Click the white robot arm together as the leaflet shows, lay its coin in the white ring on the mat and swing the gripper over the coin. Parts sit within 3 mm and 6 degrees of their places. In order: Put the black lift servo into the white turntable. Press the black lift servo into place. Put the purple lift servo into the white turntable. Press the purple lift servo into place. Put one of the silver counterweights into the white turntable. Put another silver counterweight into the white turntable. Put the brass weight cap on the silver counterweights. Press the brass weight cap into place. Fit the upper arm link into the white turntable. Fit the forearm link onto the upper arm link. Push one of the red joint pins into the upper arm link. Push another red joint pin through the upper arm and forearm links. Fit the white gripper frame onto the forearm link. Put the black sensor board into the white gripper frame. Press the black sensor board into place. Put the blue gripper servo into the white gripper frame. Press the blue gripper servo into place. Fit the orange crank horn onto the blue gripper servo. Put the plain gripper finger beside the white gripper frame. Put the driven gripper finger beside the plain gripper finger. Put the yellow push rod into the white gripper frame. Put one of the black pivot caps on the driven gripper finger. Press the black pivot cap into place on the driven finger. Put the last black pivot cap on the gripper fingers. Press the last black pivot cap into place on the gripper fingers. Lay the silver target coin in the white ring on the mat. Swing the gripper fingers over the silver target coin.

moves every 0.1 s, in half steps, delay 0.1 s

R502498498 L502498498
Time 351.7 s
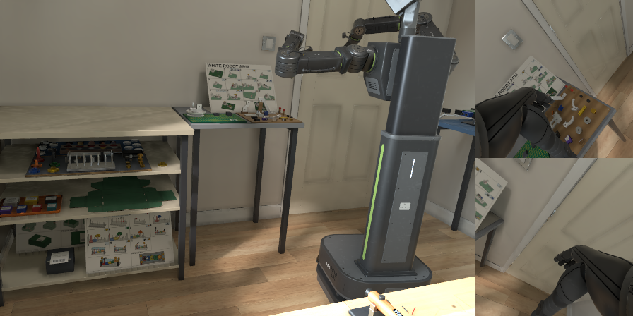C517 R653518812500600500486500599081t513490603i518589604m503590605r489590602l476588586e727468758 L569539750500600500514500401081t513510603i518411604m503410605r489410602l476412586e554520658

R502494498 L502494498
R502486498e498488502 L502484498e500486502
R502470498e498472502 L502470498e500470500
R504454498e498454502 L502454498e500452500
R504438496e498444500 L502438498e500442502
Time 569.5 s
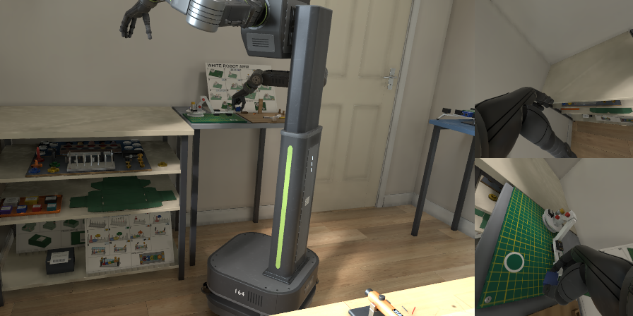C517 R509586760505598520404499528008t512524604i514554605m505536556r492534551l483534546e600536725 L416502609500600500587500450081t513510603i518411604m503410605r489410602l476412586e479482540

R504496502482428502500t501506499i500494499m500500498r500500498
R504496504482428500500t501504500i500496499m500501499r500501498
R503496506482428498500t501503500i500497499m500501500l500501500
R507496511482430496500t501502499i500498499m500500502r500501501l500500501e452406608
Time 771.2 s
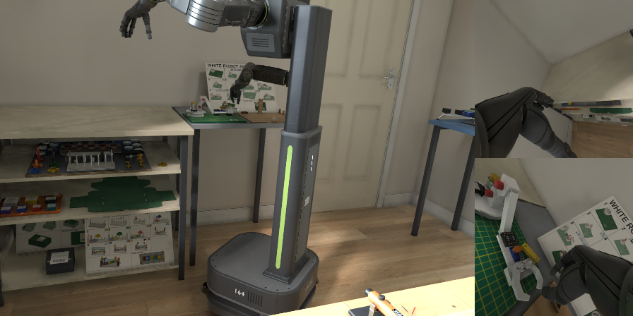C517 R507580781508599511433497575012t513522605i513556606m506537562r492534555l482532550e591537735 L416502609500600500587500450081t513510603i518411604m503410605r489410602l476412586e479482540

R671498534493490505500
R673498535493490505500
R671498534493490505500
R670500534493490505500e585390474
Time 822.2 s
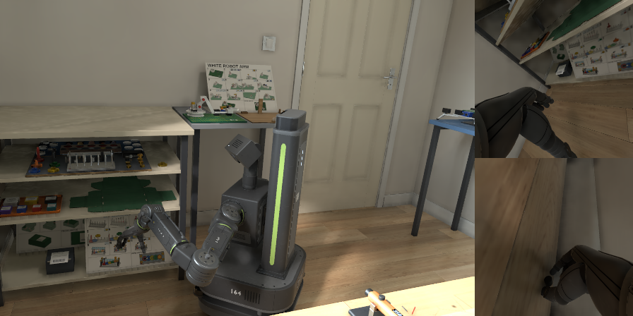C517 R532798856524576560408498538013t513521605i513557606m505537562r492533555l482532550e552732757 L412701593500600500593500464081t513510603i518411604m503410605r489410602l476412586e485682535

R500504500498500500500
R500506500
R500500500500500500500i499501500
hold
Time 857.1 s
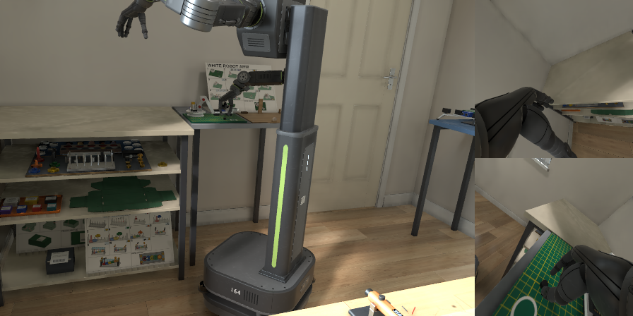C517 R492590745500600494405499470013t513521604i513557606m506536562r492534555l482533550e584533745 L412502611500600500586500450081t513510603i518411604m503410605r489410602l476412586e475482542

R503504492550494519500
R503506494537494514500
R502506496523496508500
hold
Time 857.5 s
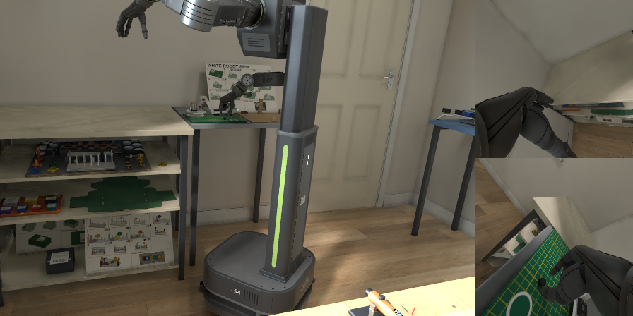C517 R492591744490597521406498467013t513521604i513557606m506536562r492534555l482533550e589534739 L412502611500600500586500450081t513510603i518411604m503410605r489410602l476412586e475482542

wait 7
R502500502
hold
hold
hold
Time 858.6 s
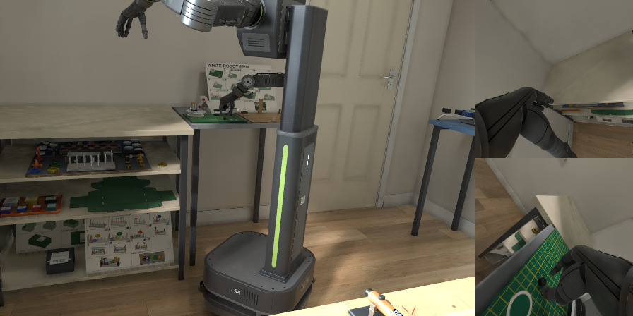C517 R492591745489596524406498466013t513521604i513557606m506536562r492534555l482533550e590535737 L412502611500600500586500450081t513510603i518411604m503410605r489410602l476412586e475482542

R502510500
R502518500498502500500
R502522500
R502522500
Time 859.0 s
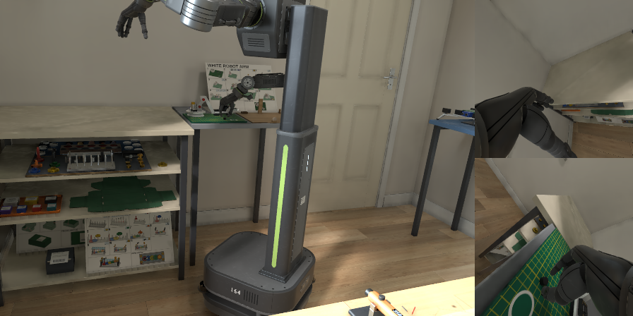C517 R492593745489597524406498466013t513521604i513557606m506536562r492534555l482533550e590535737 L412502611500600500586500450081t513510603i518411604m503410605r489410602l476412586e475482542

hold
hold
hold
R502502500
hold
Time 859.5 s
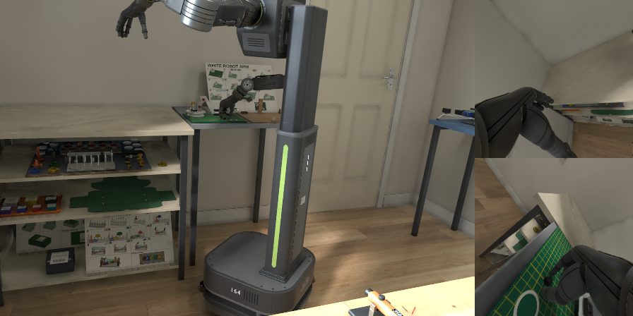C517 R492595744490597523406498467013t512521604i513557606m506536562r492534555l482533550e589536737 L412502611500600500586500450081t513510603i518411604m503410605r489410602l476412586e475482542

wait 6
Rt500504500i500494500
hold
Ri500494500
Rt501505500i501494500
Rt501505500i501494500
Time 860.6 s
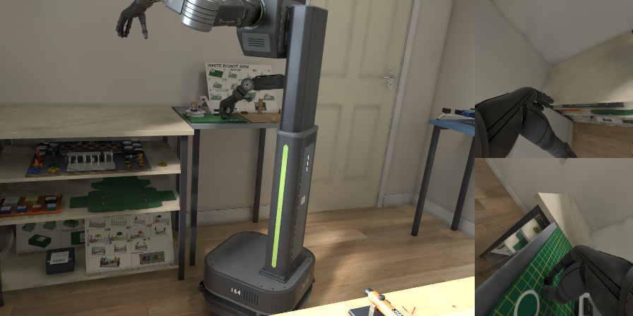C517 R492595744490597523406498467008t512523604i513552606m506536562r492534555l482533550e589536737 L412502611500600500586500450081t513510603i518411604m503410605r489410602l476412586e475482542

Rt501504500i501493500
Rt501502500i501495499
Rt501506498i502492497m500500499r500500499l500500499
Rt501508497i502491496m500500497r500500497l500500498
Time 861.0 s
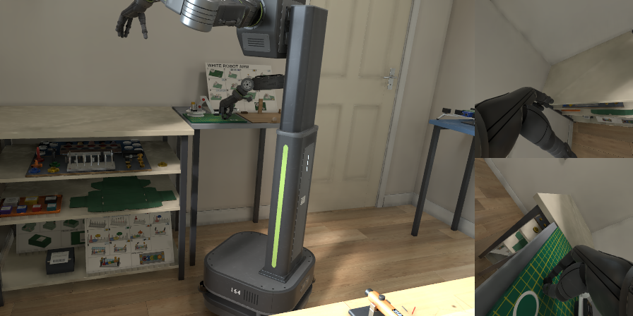C517 R492595744489597523406498467004t512526605i513549607m506536562r492534555l482533550e589536737 L412502611500600500586500450081t513510603i518411604m503410605r489410602l476412586e475482542

hold
Rm500500497l500500498
Rt501508498m500500497r500500498l500500498
hold
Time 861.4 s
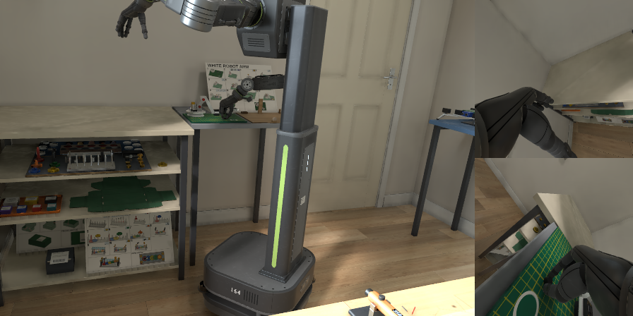C517 R492595744489597523406498467003t512527604i514548606m506536559r492534553l482533548e589536737 L412502611500600500586500450081t513510603i518411604m503410605r489410602l476412586e475482542

hold
R502486502m500500497r500500498l500501498
R502470502e506498501
R501442510t501506499i500493498r500501498
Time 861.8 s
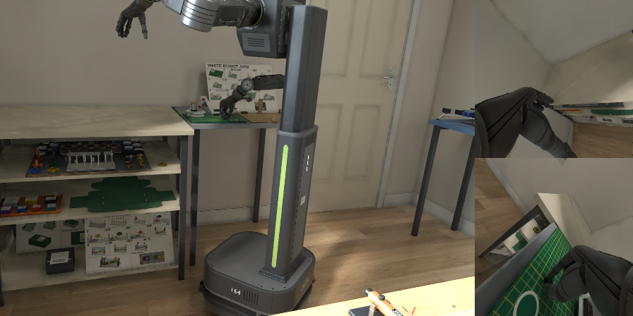C517 R492595744490597523406498467003t512527604i514548606m506537556r492534551l482533546e589536737 L412502611500600500586500450081t513510603i518411604m503410605r489410602l476412586e475482542

R504424522500502500500t501504499i500495498m500501500
R509420553m500500501r499501500
R514428584t501505499m500500502l500500501
R518452604500502502500t501506499r500500501
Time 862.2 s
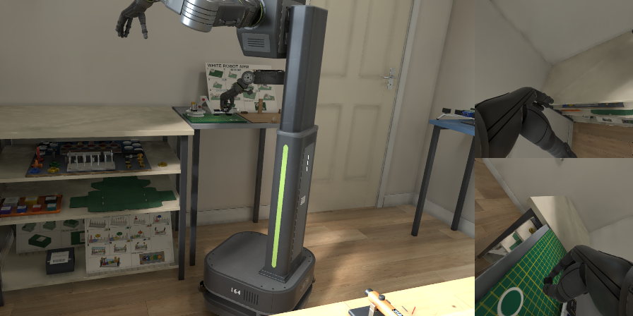C517 R492585747490597523406498467004t513526604i513548605m506537555r492535549l482534545e591533740 L412502611500600500586500450081t513510603i518411604m503410605r489410602l476412586e474482542

R518474610
R517494600e500460544
R514506584500502500500e495474532
R511514557e494488516
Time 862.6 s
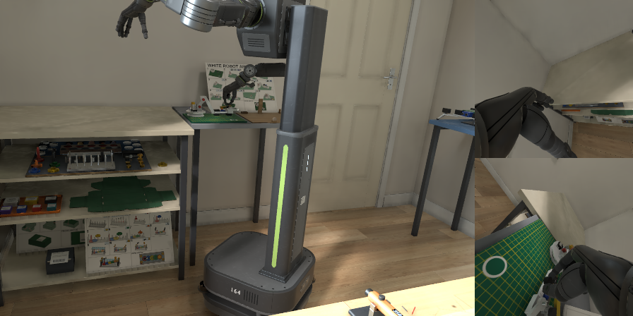C517 R495580763489597523405497468004t513526605i513548605m506537556r492535550l482534546e592524750 L412501611500600500586500450081t513510603i518411604m503410605r489410602l476412586e474482542

R507518533e493498507
R505516515e496502502
Re498502500
hold
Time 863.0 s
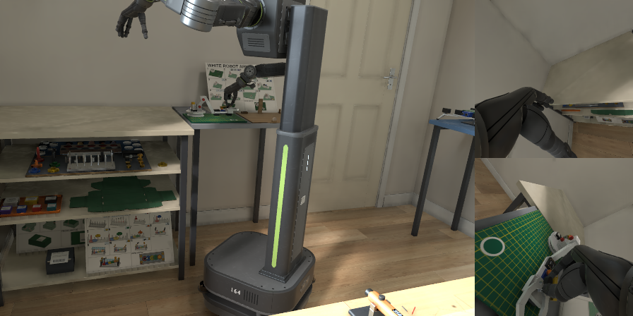C517 R496582771490597523405498468004t513526605i513548605m506537556r492535550l482534546e591523752 L412502611500600500586500450081t513510603i518411604m503410605r489410602l476412586e475482542

hold
hold
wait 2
R500500498504502498500
R500500498510502497500i501496499m500500501r500500501
